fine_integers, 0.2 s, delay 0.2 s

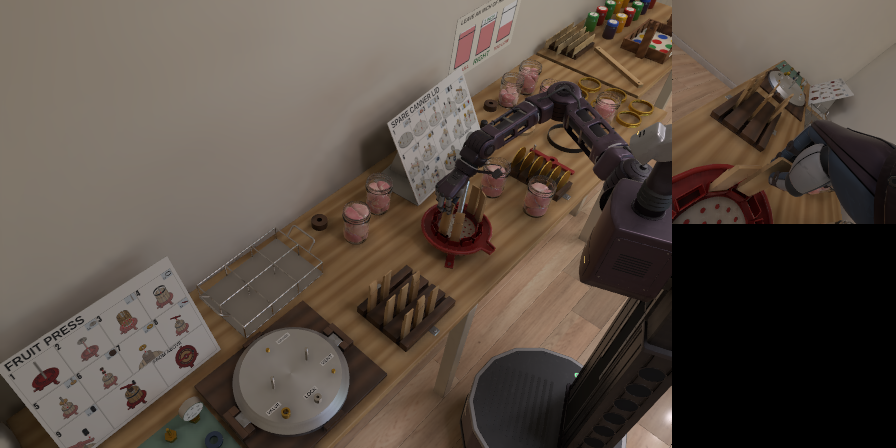R 478 -114 185, 3 3 -100, 47 88 4, 4, tips 13 28 105, 20 43 106, 5 46 105, -8 34 51, -18 34 46. Base. Camera 341 1029 1331, 26 -62 -74, -92 -39 0
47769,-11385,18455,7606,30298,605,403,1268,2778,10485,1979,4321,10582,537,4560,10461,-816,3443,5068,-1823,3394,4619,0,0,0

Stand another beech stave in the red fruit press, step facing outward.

47730,-11424,17390,7725,30223,508,0,1317,3387,10319,1972,4361,10493,521,4382,10413,-819,3449,5045,-1807,3395,4619,0,-10,-1
